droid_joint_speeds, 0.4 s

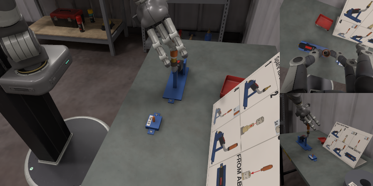R joints 51 14 61 108 -35 42 92, 660 25 251, 50 2 -87, 14 -99 6, 19, tips 0 -23 175, 30 100 175, 0 19 177, -30 100 175. Torso joints 664. Camera 708 -630 629, -21 71 -68, 98 19 -9

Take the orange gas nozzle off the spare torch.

[-0.08, 0.12, 0.01, -0.39, -0.15, 0.38, -0.14, 0.97, 0.000, 0.000, 0.000, 0.000, 0.000, 0.000, 0.000, 0.000, 0.000, 0.000, 0.000, 0.000, -0.001]
